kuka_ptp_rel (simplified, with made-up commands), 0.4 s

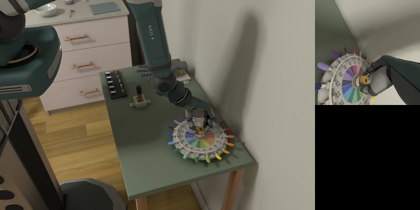R joints 8 59 111 -30 -30, 591 -74 868, 9 -32 -94, 96 28 0, 24, tips 15 26 124, 21 65 126, 4 65 125. Torso joints 785. Base. Camera 373 -697 1517, 9 76 -64, 99 -13 -2

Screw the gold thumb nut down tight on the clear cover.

GRIP(4.4)
SET_thumb({thumb_x 2.1, thumb_y 25.9, thumb_z -9.6})
SET_index({index_x -1.0, index_y -18.1, index_z -5.7})
SET_middle({middle_x 0.9, middle_y -7.8, middle_z -3.3})
